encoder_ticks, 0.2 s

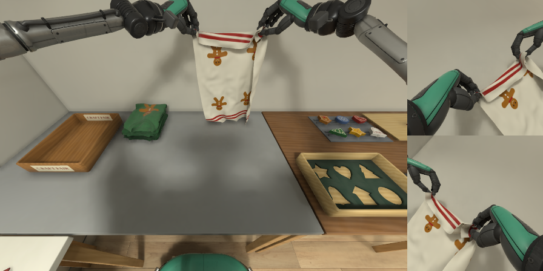R joints 94 47 -62 68 119 -31 -38, 734 -204 410, 61 48 -63, 50 39 77, 0, tips 16 44 121, 21 59 125, 4 58 124, -13 54 122, -28 56 109. L joints 117 34 -101 75 72 -8 34, 734 32 409, 62 -45 -64, -53 36 -77, 0, tips 16 -46 121, 20 -57 125, 5 -55 123, -13 -52 122, -28 -54 109. Torso joints 226. Base. Head 0 36. Camera 151 0 479, 71 0 -70, 0 -100 0
3117,2582,1340,2823,3404,1699,1611,0,16,44,121,21,59,125,4,58,124,-13,54,122,-28,56,109,3385,2432,900,2899,2869,1953,2434,0,16,-46,121,20,-57,125,5,-55,123,-13,-52,122,-28,-54,109,226,0,0,2048,2047,2459

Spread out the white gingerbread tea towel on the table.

3106,2592,1327,2862,3392,1725,1634,0,17,53,117,20,49,122,5,55,123,-13,54,122,-28,56,109,3399,2464,867,2931,2861,1971,2458,0,18,-60,114,20,-44,120,4,-52,122,-13,-52,122,-28,-54,109,229,0,0,2048,2047,2459
